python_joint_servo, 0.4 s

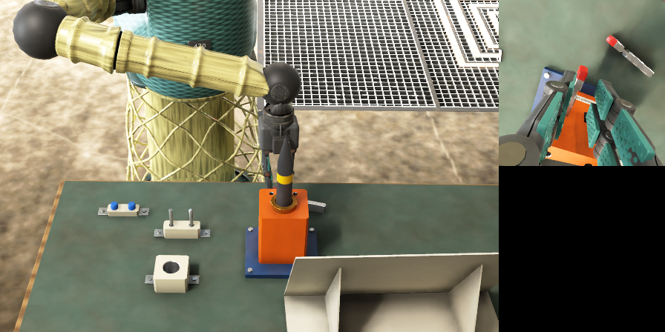R joints 109 19 74 101 100 77 -95, 711 95 126, 11 -1 -99, 11 99 0, 24. Torso joints 551. Base. Camera 1971 -218 1201, -77 15 -62, 19 98 0
arm.servo_j([1.902, 0.323, 1.287, 1.755, 1.739, 1.342, -1.654])
arm.gripper.move(0.024)
torso.move(0.551)
base.move(0.000, 0.000, 0.000)

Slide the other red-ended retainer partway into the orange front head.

arm.servo_j([1.868, 0.305, 1.336, 1.839, 1.671, 1.278, -2.084])
arm.gripper.move(0.060)
